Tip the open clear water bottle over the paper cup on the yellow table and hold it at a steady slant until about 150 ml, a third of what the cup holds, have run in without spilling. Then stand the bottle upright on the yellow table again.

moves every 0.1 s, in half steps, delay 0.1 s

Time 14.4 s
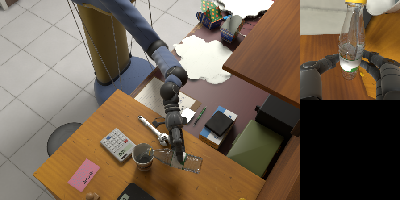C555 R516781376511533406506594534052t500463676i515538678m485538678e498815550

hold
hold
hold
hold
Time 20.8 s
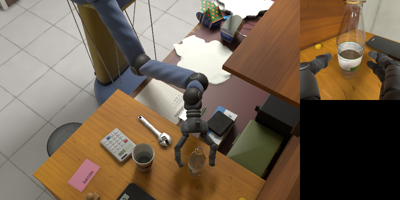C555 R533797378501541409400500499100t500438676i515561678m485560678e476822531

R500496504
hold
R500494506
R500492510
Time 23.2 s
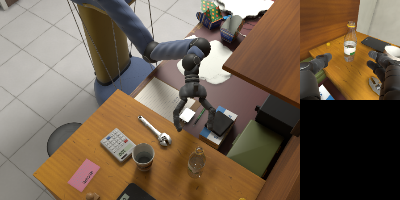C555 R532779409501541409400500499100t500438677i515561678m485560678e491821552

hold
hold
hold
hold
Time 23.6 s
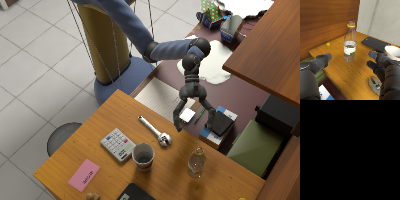C555 R532779409501541409400500499100t500438677i515561678m485560678e491821552

hold
hold
hold
hold
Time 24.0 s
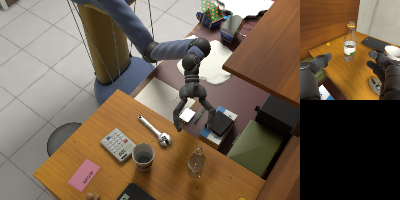C555 R532779409501541409400500499100t500438677i515561678m485560678e491821552

hold
hold
hold
hold
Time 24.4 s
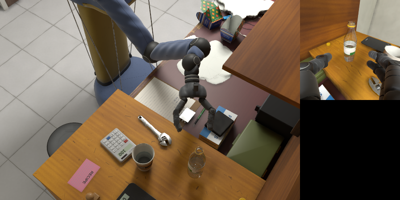C555 R532779409501541409400500499100t500438677i515561678m485560678e491821552

done
